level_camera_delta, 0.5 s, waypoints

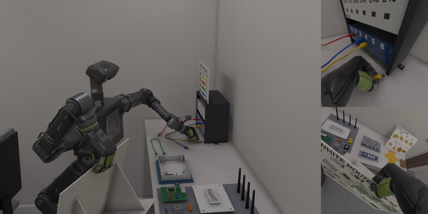R -206 531 976, -26 96 8, 92 27 -27, 0, tips 14 36 124, 19 49 125, 4 49 123, -12 47 121, -28 48 109. L 226 890 1969, 57 79 -21, -35 0 -94, 2, tips 15 -34 124, 16 -58 125, 6 -44 69, -9 -40 61, -21 -39 55. Base. Camera 905, -1 32 95, 100 2 0

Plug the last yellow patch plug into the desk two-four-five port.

R500499500t499522490i500483492m500497499r500498499l500500500 L500495501500500500498t501486495i502513495m500500494r499499495l500499496
